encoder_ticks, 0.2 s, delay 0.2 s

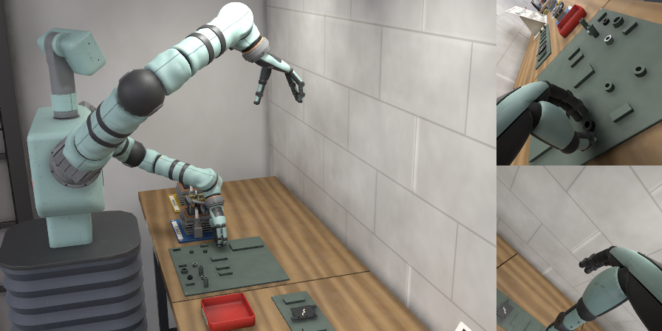R joints 130 79 -96 89 -106 95 -172, 484 -283 1465, 0 0 -100, 100 0 0, 81, tips 13 -10 103, 18 89 104, 3 90 105. L joints 30 49 -49 88 104 -61 -40, 416 198 901, 0 0 -100, -19 98 0, 25, tips 12 -21 104, 20 -58 105, 6 -58 105. Torso joints 405. Base. Camera 85 -1639 1756, 22 93 -30, 97 -24 -3
3525,2945,960,3059,845,3125,88,81,13,-10,103,18,89,104,3,90,105,2394,2607,1493,3047,3228,1354,1595,25,12,-21,104,20,-58,105,6,-58,105,405,0,0,2048

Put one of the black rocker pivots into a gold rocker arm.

3525,2945,960,3059,846,3125,88,81,13,-10,103,18,89,104,3,90,105,2392,2603,1492,3041,3224,1357,1590,19,13,-25,104,20,-54,105,6,-55,105,405,0,0,2048
